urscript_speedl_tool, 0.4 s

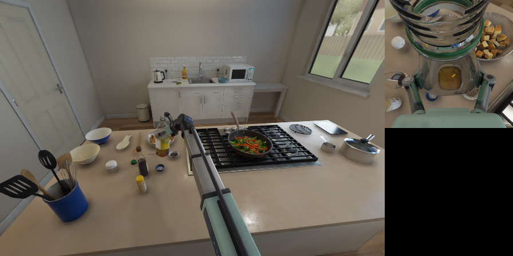R -197 529 822, -68 62 39, 58 14 80, 77. Camera 730, 0 51 86, 100 0 0

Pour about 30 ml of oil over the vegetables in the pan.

speedl(in_tool([0.102, -0.185, 0.175, 0.43, -0.04, -0.66]), a=5)
rq_move(63)
